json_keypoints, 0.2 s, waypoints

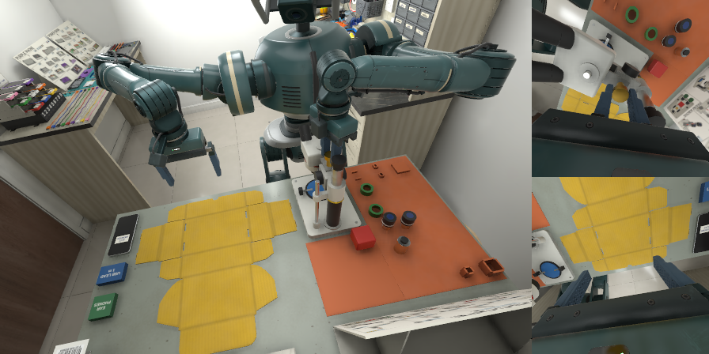R 320 -358 246, 0 0 -100, 0 -100 0, 110. L 339 -19 238, 1 0 -100, 96 29 1, 27. Base. Camera 775 -187 667, -69 0 -73, 15 98 -14
{"right": {"points": [319.6, -358.3, 366.0, 319.6, -293.2, 246.0, 319.7, -423.2, 245.9]}, "left": {"points": [337.7, -18.2, 358.4, 361.6, -11.7, 238.7, 317.1, -25.3, 238.2]}, "base": [0.0, 0.0, 0.000]}

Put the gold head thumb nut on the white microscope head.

{"right": {"points": [319.8, -358.1, 365.9, 319.8, -293.1, 245.9, 319.9, -423.1, 245.9]}, "left": {"points": [338.0, -16.4, 356.5, 349.2, -14.0, 236.6, 330.0, -19.6, 236.4]}, "base": [-0.7, -0.4, 0.000]}
